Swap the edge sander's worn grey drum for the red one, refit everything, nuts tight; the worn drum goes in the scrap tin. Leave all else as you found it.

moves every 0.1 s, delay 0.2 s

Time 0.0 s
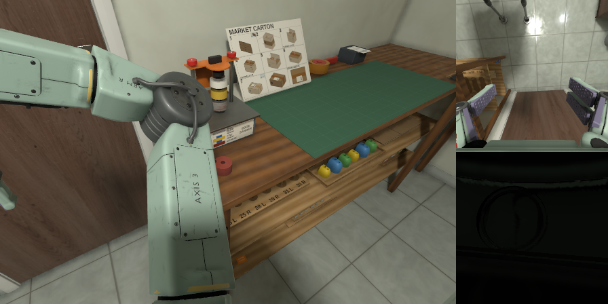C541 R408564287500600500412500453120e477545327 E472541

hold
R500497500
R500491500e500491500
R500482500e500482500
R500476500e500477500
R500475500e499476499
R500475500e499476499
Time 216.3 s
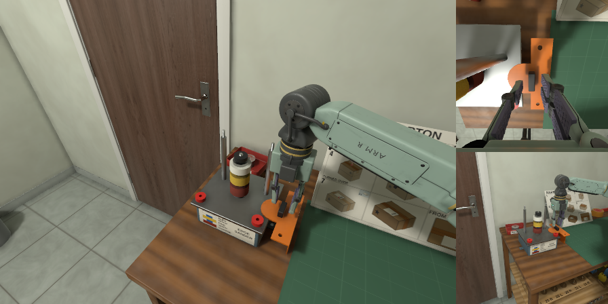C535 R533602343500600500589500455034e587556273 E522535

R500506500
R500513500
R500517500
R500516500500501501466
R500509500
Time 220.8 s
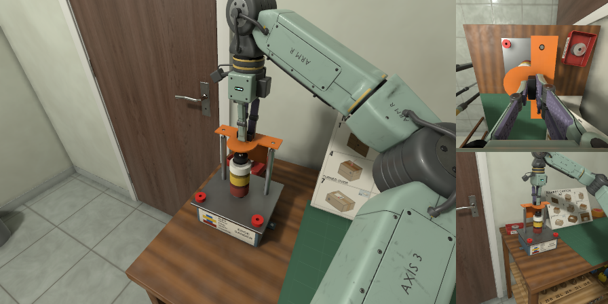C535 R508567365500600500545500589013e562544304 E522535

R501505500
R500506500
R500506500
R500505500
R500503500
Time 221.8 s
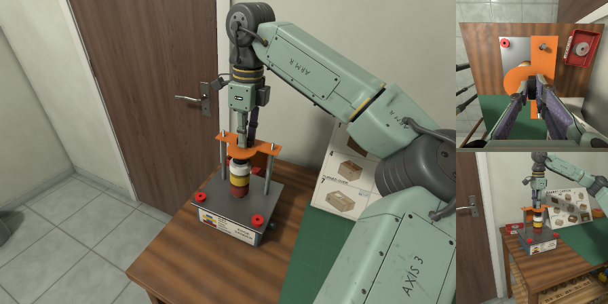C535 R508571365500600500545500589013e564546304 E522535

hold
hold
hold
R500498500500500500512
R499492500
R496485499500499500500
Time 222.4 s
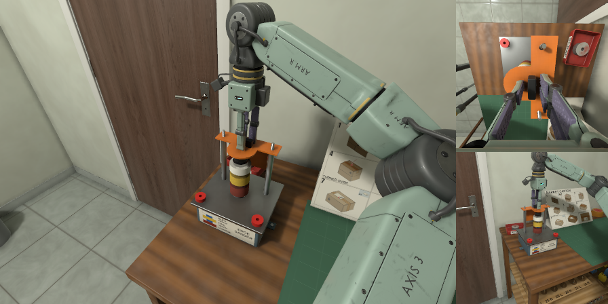C535 R508571365500600500545500589030e564546304 E522535

R491479497
R483480493500498500500
R471489489500498500500
R461503486500498500500
R455518484500498500500
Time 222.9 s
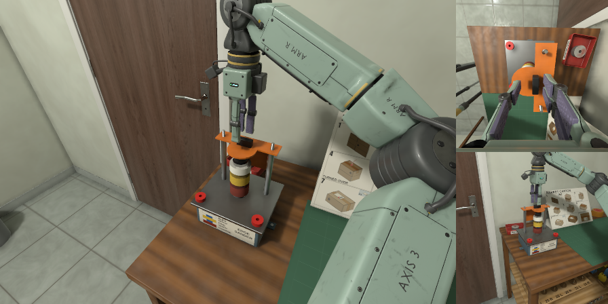C535 R504563363500600500544500590042e560542305 E522535

R457531484500498500500
R465542487500498500500
R476550491499498501500
R487555495499498501500
R495555497500498501500
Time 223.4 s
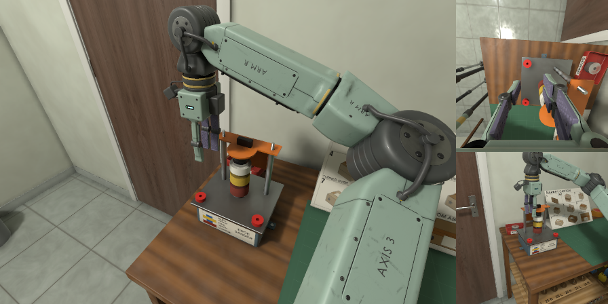C535 R483575355501600500540499592042e555544310 E522535

R499545499
R500535500500499500500
R500523500
R500514500
hold
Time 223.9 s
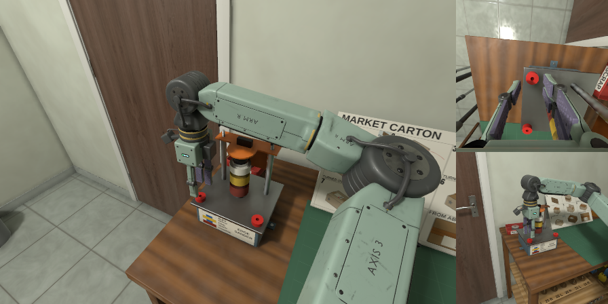C535 R479600354500600500537500593042e558555313 E522535

R500501500
hold
hold
R500505500
R500511500
R500514500
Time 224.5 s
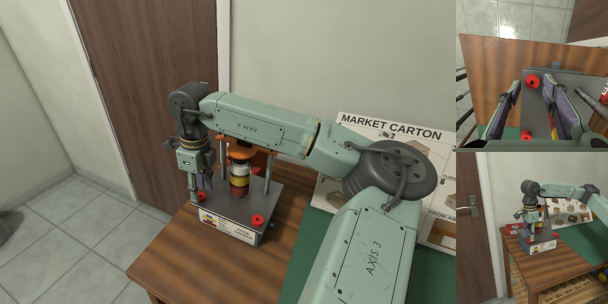C535 R479604354500600500537500593042e559557314 E522535

R500512500500500500482
R500507500
hold
hold
hold
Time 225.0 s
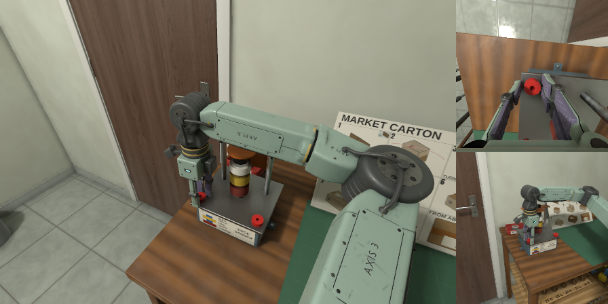C535 R479609354500600500537500593033e559559314 E522535

hold
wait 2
R500494501500494500500
R500485501500487500500
R501472502500475500500
R504460504500463500500e495481497
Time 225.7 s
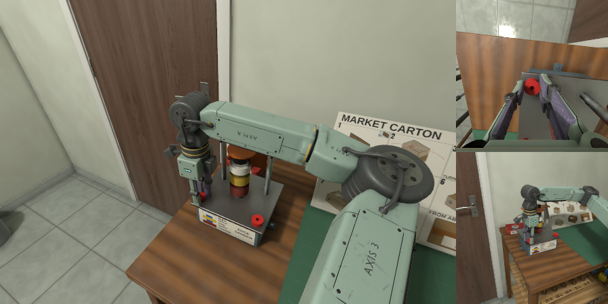C535 R479608354500600500534500594027e559559314 E522535

R506451509500453500500e493478497
R509446513500447500500
R512447518500444500500
R516450522500445499500
R518455525500447499500e484488506
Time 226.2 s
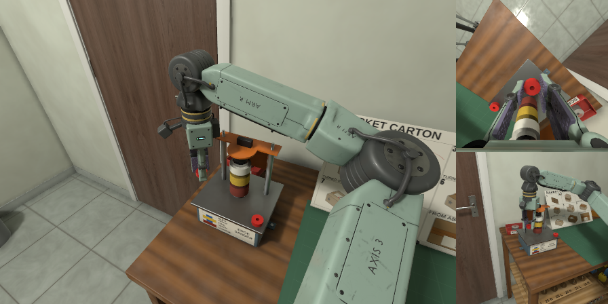C535 R481586358499600500464500593027e556552314 E522535

R520459527500449499500e485477499
R519467526501453500500e487473494
R516475523501457500500e488476494
R512490518501455499500e493489497
R509505512501451499500e499502502
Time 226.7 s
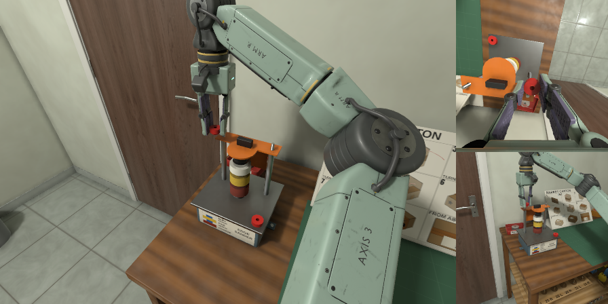C535 R491563370499600499403500524027e548543314 E522535

R505514507500460500500e504510503
R503515503500473500500
R501509501501487500500
R500504500
hold
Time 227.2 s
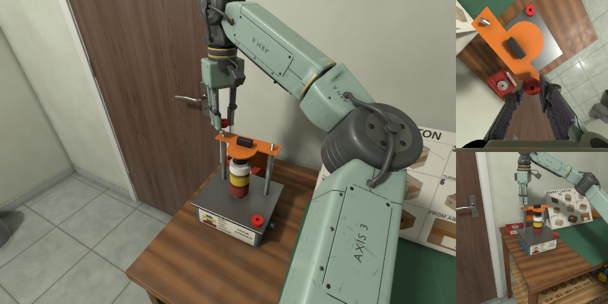C535 R495564376500600499412500453027e547543315 E522535

R500500500499500500500
hold
R500500500500500500500
hold
hold
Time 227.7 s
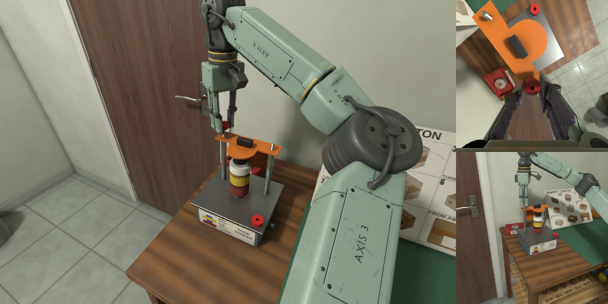C535 R495565376500600499414500450027e548544315 E522535

R500502500
R500504500
R500506500
R500506500
R500506500
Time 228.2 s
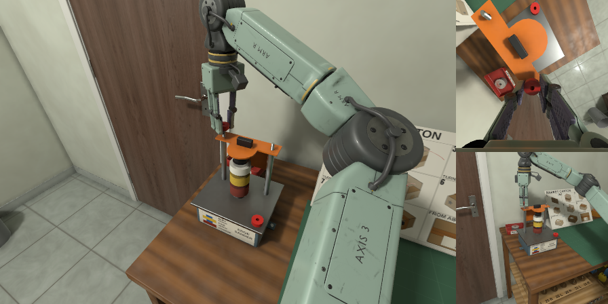C535 R495566376500600500413500450027e548544315 E522535

R500506500
R500506500
R500505500
hold
hold
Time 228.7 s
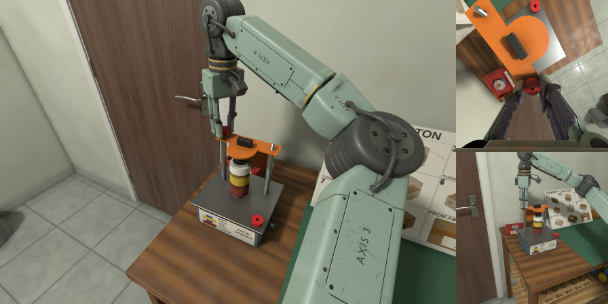C535 R495569376500600500413500450027e550546315 E522535

R500500500500508500500
R500501500500519500500
R500501500500537500500
R500501500500551500500
R500501500500559500500
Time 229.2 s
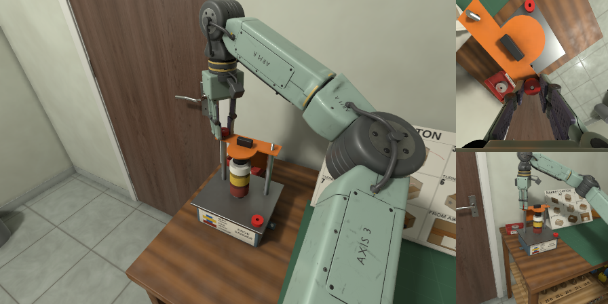C535 R495570376500600500408500462027e550546315 E522535

R500501500500561500500
R500501500500560500500
R500501500500559500500
R500501500500561500500
R500501500500561500500e499492495
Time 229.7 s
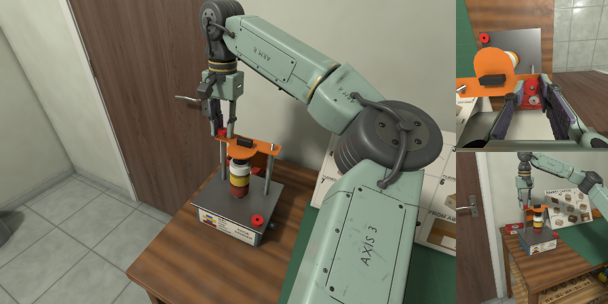C535 R495570376500600500420500559027e550540312 E522535

R500501500500559500500
R499501500500560500500e500501500
R499501500500560500500
R499501500500561500500e501503502
R499501500500560500500
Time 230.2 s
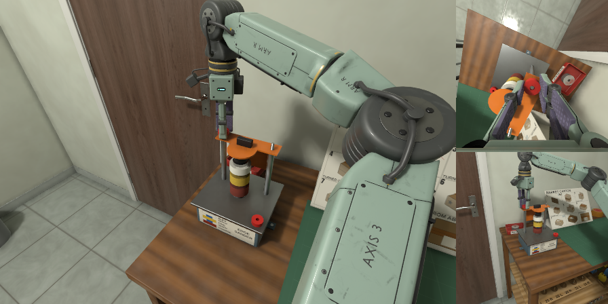C535 R495570376500600500518500598027e549536309 E522535

R499501501500560500500e500503502
R499501501500561500500
R500501501500560500500e500504502
R500501501500560500500
R500501501500560500500e501503502
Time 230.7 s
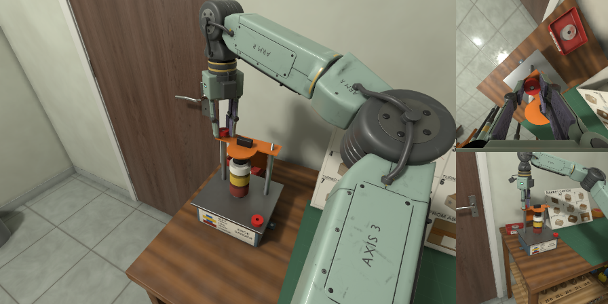C535 R494570376500600500596500527027e549536309 E522535

R500501501500560500500e501501501
R500501501500561500500e501503502
R500501501500560500500
R500501501500561500500e500500500
R500501501500560500500e500501500
